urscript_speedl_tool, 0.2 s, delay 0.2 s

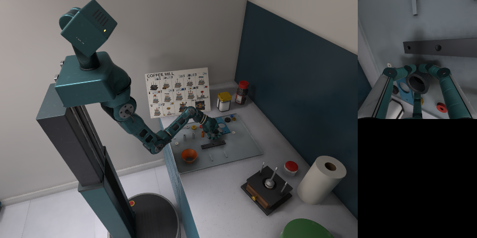R 189 960 871, 44 90 6, -84 39 38, 52, tips 0 -12 152, 11 6 153, -68 39 153. Base. Camera 991, -3 68 73, 100 4 0

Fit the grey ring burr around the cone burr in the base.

speedl(in_tool([0.000, 0.000, 0.000, 0.00, 0.00, 0.00]), a=5)
rq_move(181)
set_thumb([0.000, 0.000, 0.000])
set_index([0.000, 0.000, 0.000])
set_middle([0.018, -0.011, -0.004])
set_base([0.000, 0.000, 0.00])
